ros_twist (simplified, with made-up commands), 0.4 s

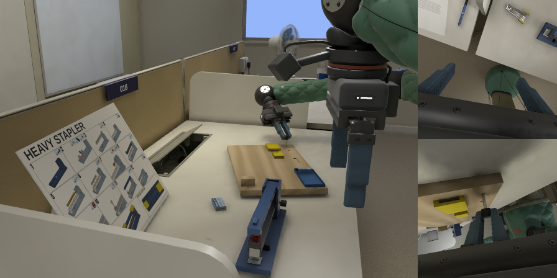R 631 -623 62, -40 72 -57, -89 -45 6, 14. L 589 370 310, 0 0 -100, 0 -100 0, 110. Camera 678 847 500, 16 -94 -30, -99 -16 0

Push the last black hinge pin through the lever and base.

right_twist: {linear: {x: -0.031, y: 0.084, z: 0.120}, angular: {x: -0.12, y: -0.19, z: 0.11}}
right_gripper: {position: 0.000}
left_twist: {linear: {x: -0.001, y: 0.001, z: 0.000}, angular: {x: 0.00, y: 0.00, z: 0.00}}
left_gripper: {position: 0.110}
